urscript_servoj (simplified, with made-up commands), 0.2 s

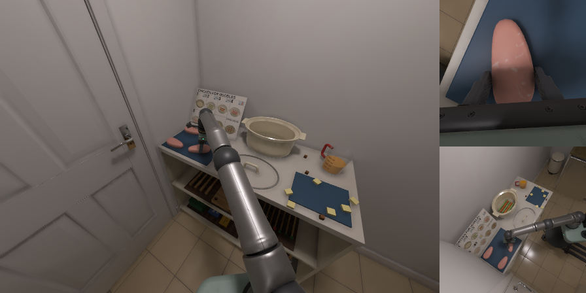R joints -15 67 -11 29 22 83 100, 751 199 39, 0 20 -98, 100 -2 0, 64. Torso joints 440. Base. Head -5 38. Camera 19 143 614, 78 -7 -62, -9 -100 0
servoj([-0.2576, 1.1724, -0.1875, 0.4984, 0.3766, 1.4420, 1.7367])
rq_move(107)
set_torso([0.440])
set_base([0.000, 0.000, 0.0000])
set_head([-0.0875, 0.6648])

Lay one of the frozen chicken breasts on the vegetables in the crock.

servoj([-0.2387, 1.1372, -0.1767, 0.4851, 0.3584, 1.4734, 1.6070])
rq_move(121)
set_base([0.000, 0.000, -0.0002])
set_head([-0.0862, 0.6621])
